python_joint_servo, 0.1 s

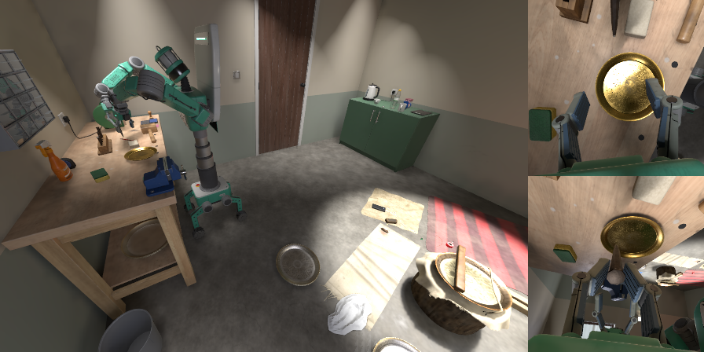R joints 133 18 43 91 -10 -51 108, 512 -50 1071, -10 55 -83, -99 -15 2, 19. L joints 135 32 58 113 -57 -49 6, 463 94 1077, 17 -37 -91, -86 -51 4, 72. Torso joints 291. Base. Camera 300 1504 1515, -42 -71 -57, -86 50 1
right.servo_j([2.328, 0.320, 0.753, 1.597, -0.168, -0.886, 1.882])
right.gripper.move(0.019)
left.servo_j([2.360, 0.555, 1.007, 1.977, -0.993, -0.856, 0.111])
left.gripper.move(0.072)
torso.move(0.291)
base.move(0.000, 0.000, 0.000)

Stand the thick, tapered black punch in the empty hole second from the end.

right.servo_j([2.366, 0.220, 0.632, 1.443, -0.263, -1.044, 1.927])
right.gripper.move(0.000)
left.servo_j([2.425, 0.433, 0.935, 1.921, -0.952, -0.951, 0.308])
left.gripper.move(0.112)
